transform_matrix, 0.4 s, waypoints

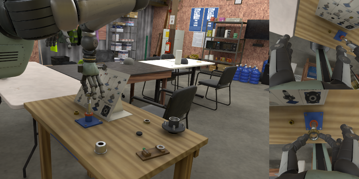R 447 -78 161, -1 0 -100, -23 -97 0, 26, tips 0 -24 145, 23 79 145, 0 20 146, -23 77 145. L 521 207 356, 0 0 -100, 0 -100 0, 126, tips 0 76 145, 23 -74 147, 0 -74 147, -23 -74 147. Base. Camera -287 -749 459, 84 48 -27, 51 -86 6
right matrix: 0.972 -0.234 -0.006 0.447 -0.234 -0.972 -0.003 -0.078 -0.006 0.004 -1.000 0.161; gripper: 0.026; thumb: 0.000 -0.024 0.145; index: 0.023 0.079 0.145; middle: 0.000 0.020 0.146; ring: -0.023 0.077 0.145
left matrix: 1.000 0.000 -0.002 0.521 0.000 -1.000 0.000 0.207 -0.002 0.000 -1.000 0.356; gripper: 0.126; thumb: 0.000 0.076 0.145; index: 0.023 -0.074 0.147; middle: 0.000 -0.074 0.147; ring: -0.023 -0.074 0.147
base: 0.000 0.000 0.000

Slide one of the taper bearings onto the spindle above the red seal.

right matrix: 0.972 -0.233 -0.010 0.448 -0.233 -0.972 -0.011 -0.078 -0.007 0.013 -1.000 0.112; gripper: 0.012; thumb: 0.000 -0.012 0.141; middle: 0.000 0.002 0.140
left matrix: 1.000 0.000 -0.003 0.521 0.000 -1.000 0.000 0.206 -0.003 0.000 -1.000 0.356
